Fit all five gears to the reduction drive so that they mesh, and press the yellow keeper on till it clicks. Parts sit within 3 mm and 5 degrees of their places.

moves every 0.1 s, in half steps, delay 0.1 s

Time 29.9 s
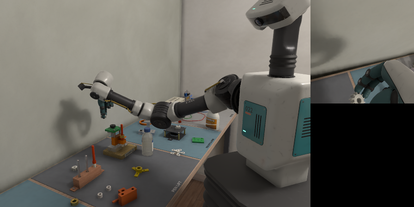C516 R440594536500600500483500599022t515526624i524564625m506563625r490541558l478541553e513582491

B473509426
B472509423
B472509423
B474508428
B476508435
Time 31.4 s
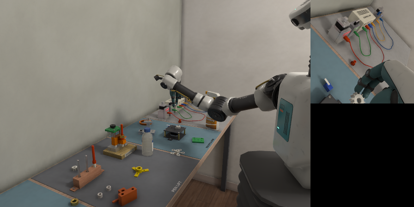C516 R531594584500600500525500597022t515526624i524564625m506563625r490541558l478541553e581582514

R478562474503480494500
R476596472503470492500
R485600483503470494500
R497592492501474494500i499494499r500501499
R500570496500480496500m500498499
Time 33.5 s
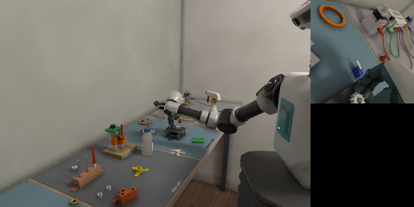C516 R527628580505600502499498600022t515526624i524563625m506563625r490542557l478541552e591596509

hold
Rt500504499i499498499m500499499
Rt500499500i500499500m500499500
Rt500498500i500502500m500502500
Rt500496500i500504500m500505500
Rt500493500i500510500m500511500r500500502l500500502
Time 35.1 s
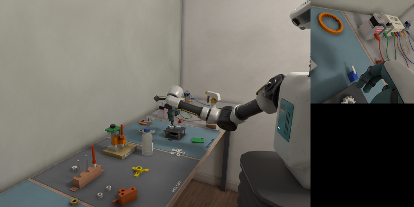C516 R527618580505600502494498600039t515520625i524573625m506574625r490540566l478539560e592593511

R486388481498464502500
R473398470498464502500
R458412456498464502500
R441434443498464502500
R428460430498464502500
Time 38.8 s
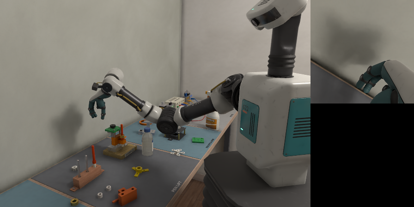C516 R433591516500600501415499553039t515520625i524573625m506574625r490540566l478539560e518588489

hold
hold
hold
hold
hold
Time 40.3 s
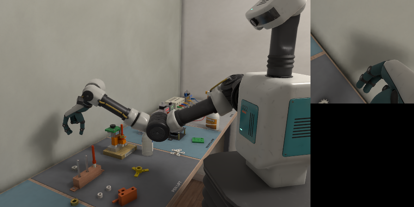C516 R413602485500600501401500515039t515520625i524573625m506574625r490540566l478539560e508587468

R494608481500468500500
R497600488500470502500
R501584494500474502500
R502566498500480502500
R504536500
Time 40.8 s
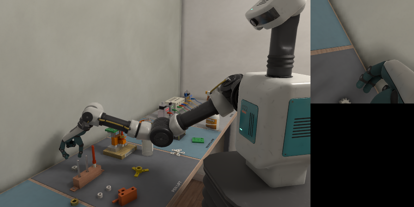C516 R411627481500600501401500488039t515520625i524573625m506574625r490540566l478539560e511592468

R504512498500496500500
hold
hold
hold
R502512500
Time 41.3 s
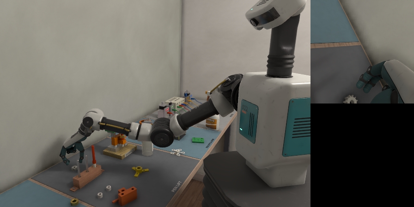C516 R411633481500600500401500483039t515520625i524573625m506574625r490540566l478539560e512593468

R502528500
R502536498
R502528498
R502514498500500502500
hold
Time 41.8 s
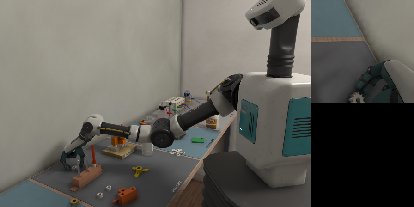C516 R411639481500600500401500483039t515520625i524573625m506574625r490540566l478539560e512593467

hold
R504496500500500500500
hold
Rt500506500i500495500m500495500
R502494498
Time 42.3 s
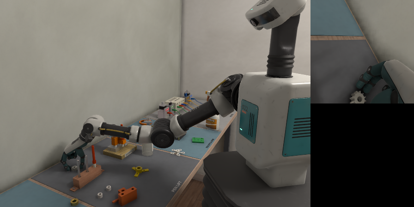C516 R411640482500600500401500483039t515520625i524573625m506574625r490540566l478539560e512593468

Rt500505500i500495500m500495500
Rt500505500i500495500m500495500
Rt500505500i500495500m500495500
Rt500505500i500495500m500495500
Rt500501500i500499500m501500500
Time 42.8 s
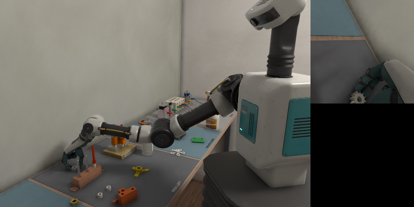C516 R411640482500600500401500483024t515527625i524566626m506566625r490540566l478539560e512593468

Rt500506498i499498499m500499499r500500499l501500499
Rt501510497i499496498m500497498r500500497l501500497
Rt501511497i499495498m500495498
Ri499494499r500500497l501500497
Rr500500497l501500497
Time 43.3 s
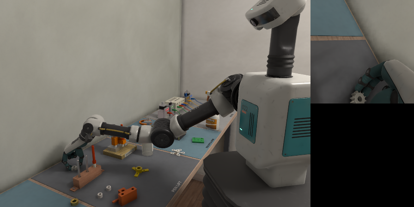C516 R411640482500600500401500483021t515529624i524565625m506566625r490540563l479539557e512593468

hold
Rr500500497l500500498
hold
R502492498r500501497l500500498
R502472498
R502446498
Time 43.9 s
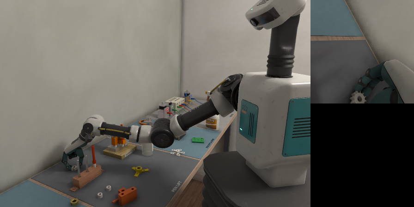C516 R411640482500600500401500483021t515529624i524565626m506565625r490540558l479539553e512593467

R504416498500498500500r500501498l500501499
R508398499500496500500
R510386499500496500500
R514384501500496500500r499501499l500501499
R522386502500496500500
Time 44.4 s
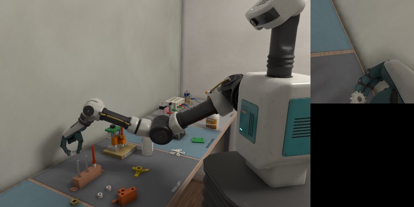C516 R412618482500600500402500481021t515529624i524565626m506565625r490542556l478540552e511591470

R530390505500494500500
R546398506
R559406511500496500500
R573436512498496498500
R575460514498496498500
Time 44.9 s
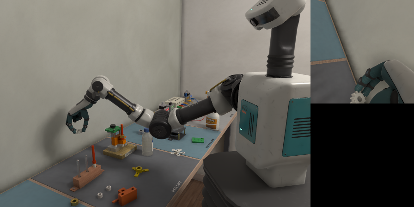C516 R421594484499600500403499478021t515529624i524565626m506565625r490542556l478541551e511587476

R551486508
R522494502
hold
hold
hold
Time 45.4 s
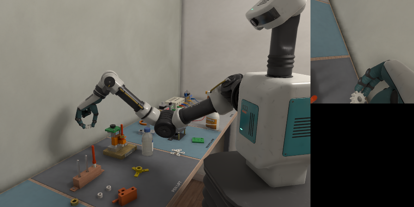C516 R429591485500600499403500476021t515529624i524565626m506565625r490542556l478541551e516589484

hold
B497498498
B493494494
B487489490
B481485486
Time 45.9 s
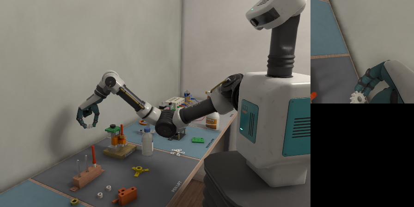C516 R432591489500600500403500478021t515529624i524565626m506565625r490542556l478541551e519589488

B476482483
B471478479
B468475476
B465473474
B462471472
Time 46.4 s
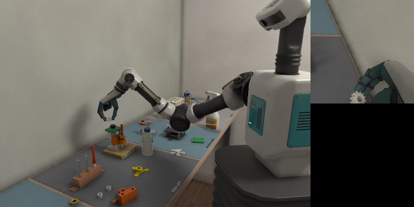C516 R450591512500600500401500484021t515529624i524565626m506565625r490542556l478541551e534589502

B461470472
R502496496 B459469470
B459469470
B461470471
B463472473
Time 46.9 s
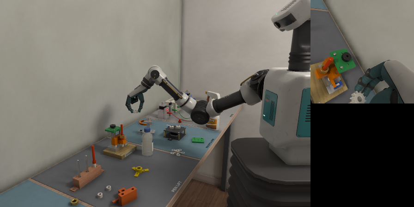C516 R480591544500600499400500495021t515529624i524565626m506565625r490542556l478541551e562589525

B466474475
B469476477
B473479480
B478483484
B483487488
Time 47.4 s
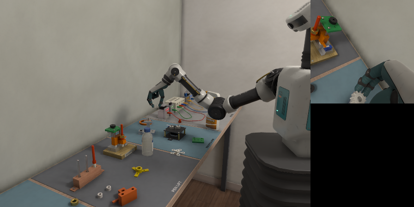C516 R506591567500600499400500503021t515529624i524565626m506565625r490542556l478541551e586589542

B489491492
B494495495
hold
hold
hold
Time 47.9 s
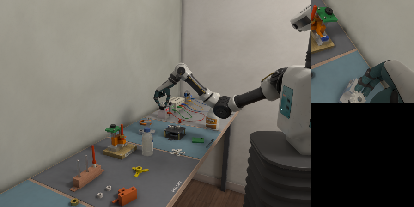C516 R513591573500600499400500505021t515529624i524565626m506565625r490542556l478541551e595590547

hold
hold
hold
hold
hold
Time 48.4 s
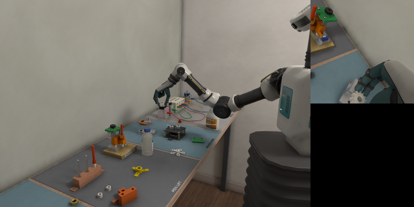C516 R512591573500600499400500505021t515529624i524565626m506565625r490542556l478541551e595589548

Rt502509498i499494498r500501500l500501500
hold
hold
R530502497
R569510494500498502500
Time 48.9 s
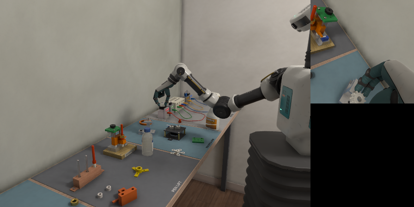C516 R512591573500600499400500505021t516529624i524565625m506565625r490543556l478542551e595589547

R591536494498496502500
R589564492498494502500
R567592490496494502500
R543606490496494502500
R521600494496494502500
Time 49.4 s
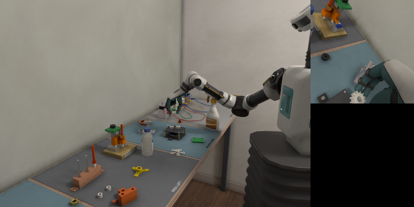C516 R531606572498600498400498501021t516529624i524565625m506565625r490543556l478542551e624593562

R508584497
R502552498
R500522498500498500500
hold
hold
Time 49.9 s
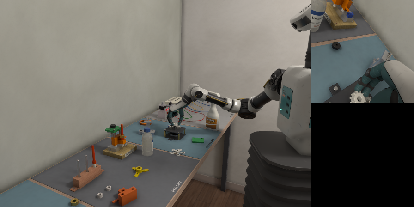C516 R532621571498600497400498498021t516529624i524565625m506565625r490543556l478542551e633596562

R502500498502498498500
R502506498504496496500
R500514498
R500516498t500509498m499496499
R500518498
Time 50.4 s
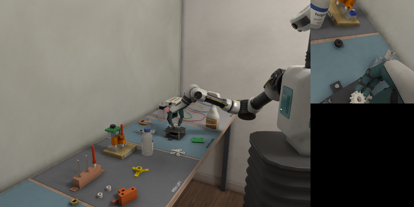C516 R532623572499600499400499496021t516529624i524565625m506565625r490543556l478542551e632598560

R502518498
R502518498
R502516498
R500510498
hold
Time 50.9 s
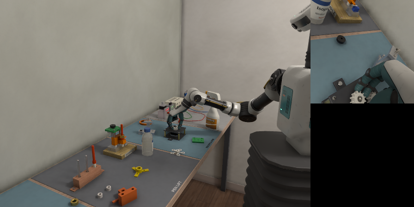C516 R532628572499600499400499496021t515529624i524565625m505565625r490543556l478542551e633600559

hold
hold
Rt500505499i500497499m500498499
Rt500499500i500499500m500499500
Rt500498500i500502500m500502500
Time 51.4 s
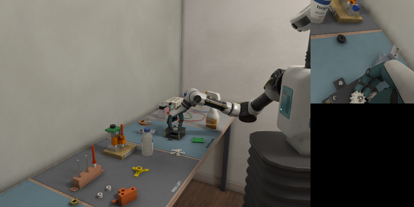C516 R532628572499600499400499496022t515528625i525565625m505565625r490543556l478542551e632600558

Rt500496500i500504500m500504500
Rt500492500i500508500m500509500r500499502l500499501
Rt500493500i499508500r500500504l501498505
Rt500496500i499504500m501504500r500499504l501499503
Rr500498506l501499505
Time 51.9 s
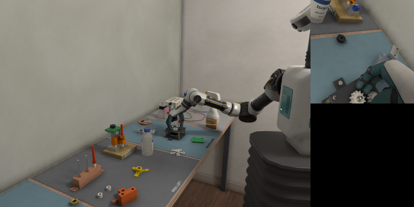C516 R532628572499600499400499496039t515520625i524574625m506574625r490542559l478540554e632600559

Rr500498505l501499504
Rr500499504
R502480498502502500500r500500502l500500502
R502450500502506500500r500500502l500500501
R501430512500516500500r500500501
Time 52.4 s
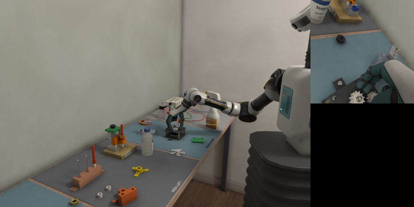C516 R532625572499600499400499498039t515520625i524574625m506574625r490540565l478539559e632599560

R501432534500528500500
R503452554500538500500
R502468570500542500500
R503482577500544500500
R503492579500542498500
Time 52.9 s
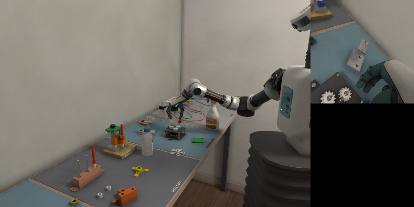C516 R533614586499600499404499528039t515520625i524574625m506574625r490540566l478539559e631593564

R505496579500542498500
R505496579502542500500
R507496577502542500500
R511496577502542500500
R516496576502542500500
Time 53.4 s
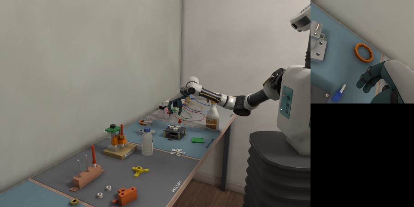C516 R534614603499600499418500557039t515520625i524574625m506574625r490540566l478539559e627592563

R520498576502542498500
R524498574500542498500
R528498575500542500500
R530500573502542500500
R530510569502542500500
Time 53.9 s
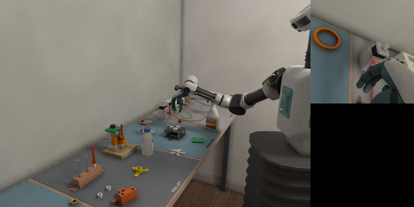C516 R539614623499600499443501582039t515520625i524574625m506574625r490540566l478539559e621590563

R529526561502544498500
R524544550502542498500
R515558533502540500500
R509564517502538500500
R506550504502528500500
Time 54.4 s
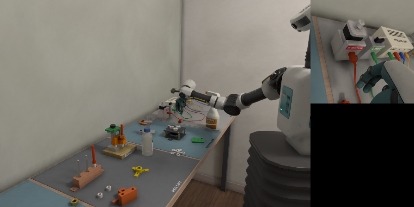C516 R545624636500600500475500597039t515520625i524574625m506574625r490540566l478539559e612589560

R502524498502514500500
hold
hold
hold
hold
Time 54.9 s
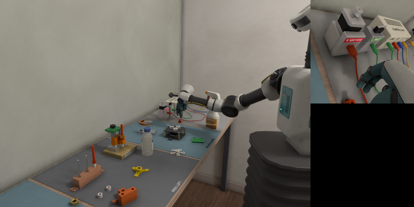C516 R545629637500600500484500599039t515520625i524574625m506574625r490540566l478539559e609591557

R504514496t500506500i500495500m500495500
R504530496498502498500
R504538496t500506500i500495500m500495500
R500526496t500501500i500499500m500499500
R502514496t500505499i500497500m500497500r500500499
Rt500502500r500500501
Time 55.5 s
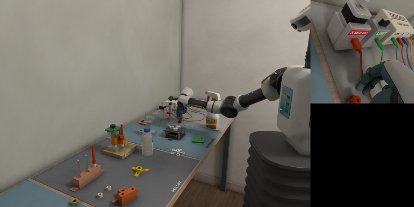C516 R545637636501600499485501599028t515526625i524568625m506568625r490540566l478539559e607592555

Rt500504499r500500499
Rt500499500r500500501
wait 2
Rt499504500i500495500m500495500
hold
R502496496t500504500i500495500m500495500
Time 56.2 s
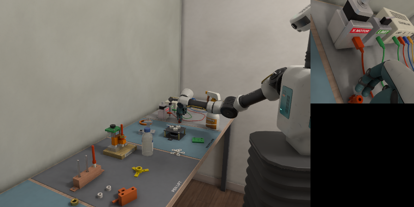C516 R545637636501600500485501599021t515528624i524565625m506565625r490540566l478539559e607592555

Rt500503500i500495500m500495500
Rt500503500i500495500m500495500
Rt500503500i500495500m500495500
Rt500499500i500494500m500497500
Rt500502499i500499499m500499499r500500499
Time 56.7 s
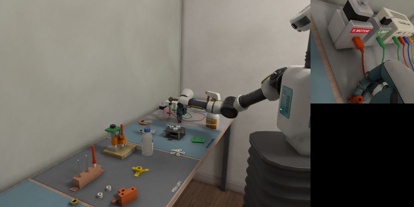C516 R545637636501600500485500599009t515533624i524557626m506557626r490540566l478539559e607592555

Rt501508498i499498499m500498499r500500497l500500499
Rt501509498m500498499l501500497
Ri499497499m500497499r500500497
Ri499495498m499496498r500500497l501501498
Rt500504499i499496499m500497499r500500497l500500498
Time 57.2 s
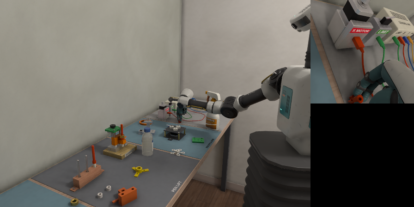C516 R545637636501600500485501599007t515535624i524557626m507556625r490540563l479539557e607592555

Rm500498499l500500498
Rr500501498l500501498
Rl500501499
R502480498
R502456498500498500500
